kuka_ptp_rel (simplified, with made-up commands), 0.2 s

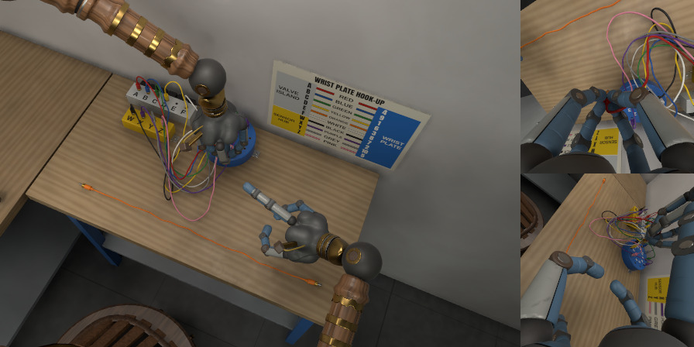R joints 80 38 -86 104 90 -83 17, 588 -200 175, 5 82 -58, 100 -2 6, 22, tips 0 -21 163, 143 0 161, 0 21 163, -145 0 159. L joints 21 100 -122 96 103 -49 16, 671 7 189, -1 -16 -99, -64 76 -12, 8, tips 0 14 178, 14 0 180, 0 -14 178, -13 0 178. Torso joints 511. Base. Camera 214 -379 1243, 39 23 -89, 59 -81 5

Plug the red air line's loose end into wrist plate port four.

R: PTP_REL {A1 -1.06, A2 4.20, A3 -0.94, A4 1.09, A5 -3.34, A6 -1.38, A7 1.49}
R: GRIP(22.1)
R: SET_index({index_x 1.2, index_y 0.0, index_z -0.7})
L: PTP_REL {A1 -1.22, A2 -0.49, A3 -0.26, A4 -3.74, A5 0.92, A6 -1.40, A7 -1.50}
L: GRIP(0.0)
